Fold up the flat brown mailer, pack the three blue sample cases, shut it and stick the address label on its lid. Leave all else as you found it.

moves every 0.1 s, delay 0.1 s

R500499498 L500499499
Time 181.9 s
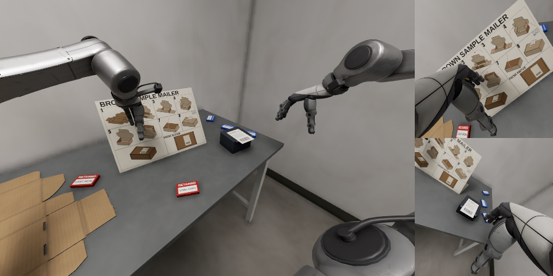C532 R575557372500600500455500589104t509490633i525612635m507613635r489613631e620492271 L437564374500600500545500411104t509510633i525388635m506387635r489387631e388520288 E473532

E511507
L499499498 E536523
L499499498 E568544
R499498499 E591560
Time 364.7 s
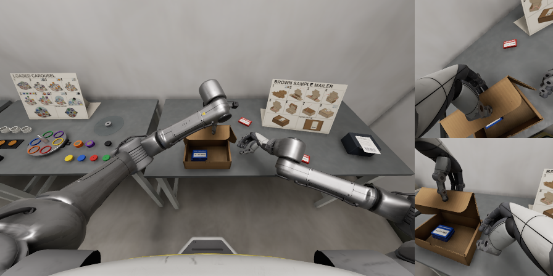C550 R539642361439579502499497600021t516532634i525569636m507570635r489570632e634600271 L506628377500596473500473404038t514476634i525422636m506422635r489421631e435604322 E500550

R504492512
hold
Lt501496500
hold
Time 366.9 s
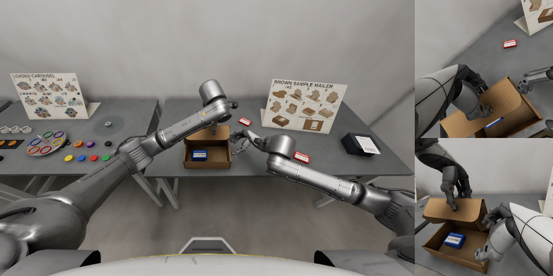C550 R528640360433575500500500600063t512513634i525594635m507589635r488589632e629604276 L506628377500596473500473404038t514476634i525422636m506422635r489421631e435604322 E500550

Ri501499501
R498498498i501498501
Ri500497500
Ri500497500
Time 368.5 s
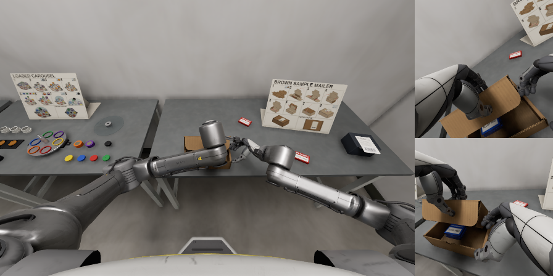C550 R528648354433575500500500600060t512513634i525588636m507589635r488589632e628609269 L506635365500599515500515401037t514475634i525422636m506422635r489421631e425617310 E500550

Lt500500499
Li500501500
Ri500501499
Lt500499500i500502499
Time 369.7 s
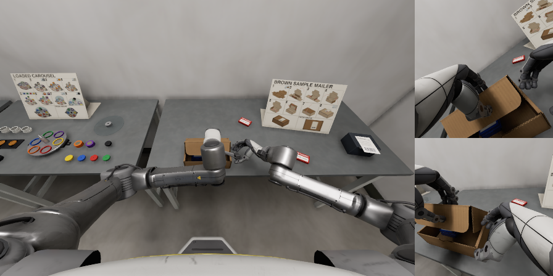C550 R535653358433574499498500600061t512512634i525590635m507589635r488589632e630608269 L506638362499595531500531405037t514475634i524423635m506422635r489425632e423620306 E500550

R501503557498492497500e491458569 Lt500495500m500502500
R495503559498491496500i499500500e482456572 Lt500495500i500503500
R495502553498492496500e476456567 Lt500495499i500502500m500501500
R496501544498494497500 L499500499t500497499i500501500
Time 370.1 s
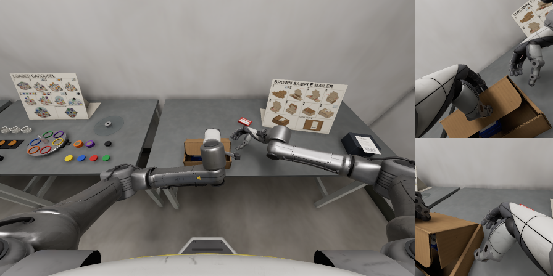C550 R535655380436576488486504599061t512512634i525590635m507589635r488589632e627591293 L506638361499595530500530405036t514476634i525424635m506423635r489426632e422620305 E500550

R497501537498495497500 Lt500498499m500499500
R496502536499495497500e465466547 Lt500499500i500501500
R490503541499495497500e457491539 Li500501500
R479508540498495497500e450516530 Lt500497500m500501500
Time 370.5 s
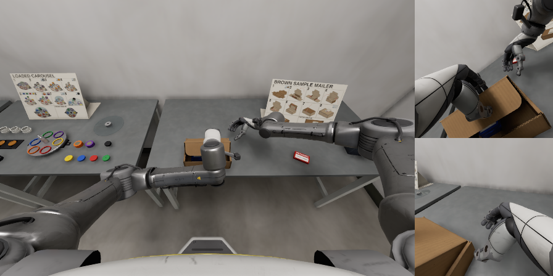C550 R534656396440578481478507597061t512512634i525590635m507589635r488589632e616574315 L506638361499595530500530405038t514477634i525423635m506422635r489426632e422620305 E500550

R464513528498496498500e449524523
R452517513e452519519 Lt500497500
R445517501e457511517 Lt500497500
R446513495e462505514
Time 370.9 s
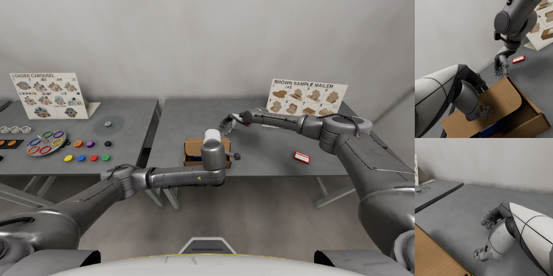C550 R519662407442578476474509596061t512512634i525590635m507589635r488590632e597580324 L506638361499595530500530405038t514477634i525423635m506423635r489426632e423620305 E500550

R464508494501500500500e475503509 Lt500498500i500500499
R485502497e488502504 Li500500499
Re497503499 Lt500499500
R500498498 L500500500t500498500i500500501r499501500
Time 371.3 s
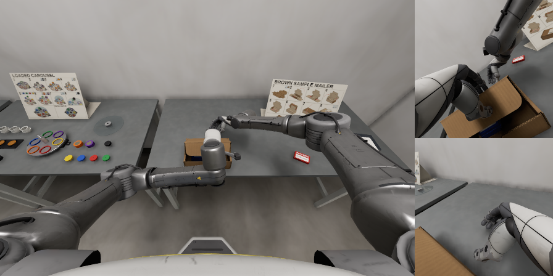C550 R508665406442578477473509596061t512512634i525590635m507589635r488590632e588581328 L506638361500595530500530405038t514477634i525423635m506423635r489426632e423620305 E500550

Lt500497500i500501501
R499499497 Lt500496499
R499499494 L499502499502500499500t500497500
R499499489 L500505499504499500500t500498500
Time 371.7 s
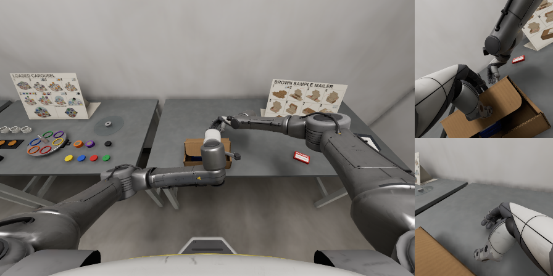C550 R508665406442578477474509596061t512512634i525590635m507589635r488590632e587581328 L506638361500595530500530405038t514477634i525423636m506423635r488426632e423620305 E500550

R499498486 L500509497506499500500
R499498486 L500511495507500500500t500499500
R499499490 L499513494508500500500i500500499
L499513494508500500500
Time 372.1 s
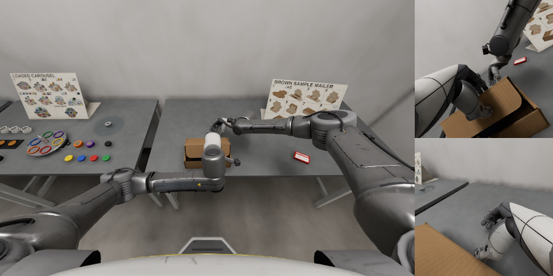C550 R508665402442579477474508596057t513516634i525590635m507589635r488590632e590579328 L507642360499592538501538408039t514478634i525424636m506423635r488426632e422622303 E500550

Rt499495500 L499508496i500499500
R498500496500500500500t499494500 Lm500499500r500501500
Rt499493500 L499501500t500497499i500501500
Rt499492500 Lt500496499e499497503
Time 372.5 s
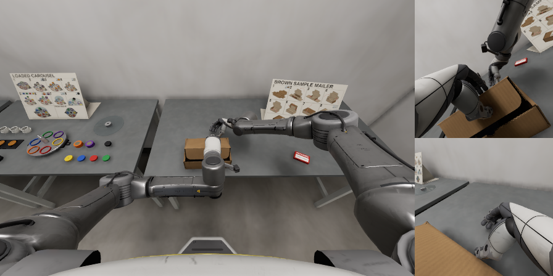C550 R508665401442578477473509596057t513516634i525590635m507589635r488590632e591579328 L507644359499590543501543410040t514479634i525423635m506423635r488427632e421624300 E500550

Rt499492499 Lm500501500
Rt499492499 Lt501491499i500503500m500502500r500501499
Rt499492499 Lt501490499
Lt501491499
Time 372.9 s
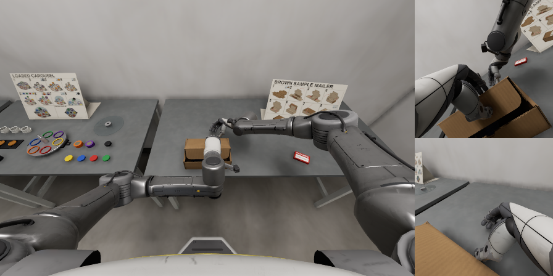C550 R508665401442578477473508596060t513514634i525590635m507589635r488590632e591579328 L506645359499590543501543410038t514478634i525425635m506424635r488428631e421623301 E500550

Rt499493500 Lt500492499
Rt499493500 Lt500494499i500501500r500499500
L499501499502500500500t500496500i499500500
L499507495507500500500t500497500i500499500m500499500
L499514490512499500500r500499500
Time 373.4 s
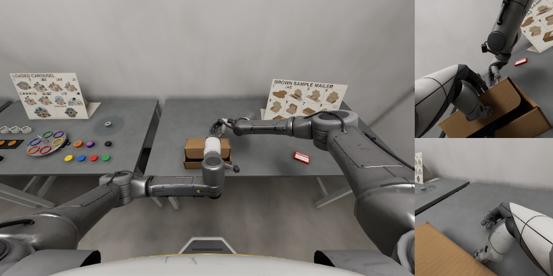C550 R508665401442578477473508596062t512511634i525590635m507589635r488590632e591579328 L506645359499590544501544410037t514478634i525425635m506424635r488427631e421624300 E500550

L500517486t500498500i500499500
Rt499496500 L500515486502500499500
L501511489492500499500r501499500e500503497
Rt500499500 L501508493485500500500
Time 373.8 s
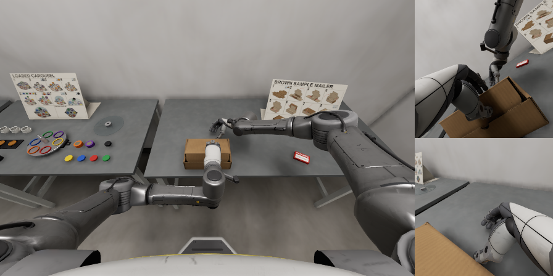C550 R508665401442578477473508596065t512508634i525590635m507589635r488590632e591579328 L507650355499585552501552415041t514479634i525422635m506421635r488425631e420627296 E500550

Rt501504500 L501506496482500500500
Rt501505500 L500506497482500500500i501500500m500501500r500497500
L500507498482500500500i500499500m500502500
L499507498485500500500e503497505
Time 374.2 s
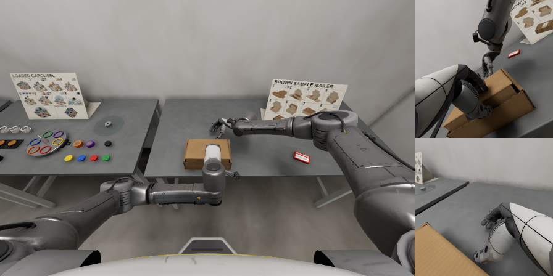C550 R508665401442578477473509596063t512510634i525590635m507589635r488590632e591579328 L507654352499595532501532405038t514476634i525423635m506420636r489424631e422627296 E500550

Rt500501500 Lm500503499
L499500499498500500500m500503499
Lm500503499
hold
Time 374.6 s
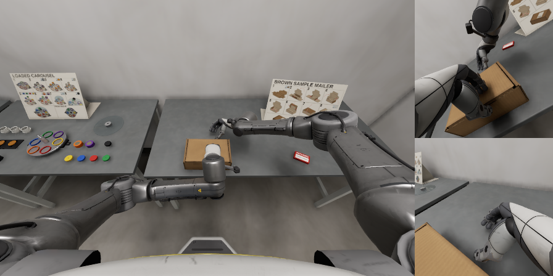C550 R508665401442578477473509596062t512512634i525590635m507589635r488590632e591579328 L507656351499598519501519402038t514476634i525422635m506422635r489422631e422627297 E500550

L499499499500500500500m500500501
L499500498498500500500m500499501
L499502498496500499500
L499507498494500499500m500499500
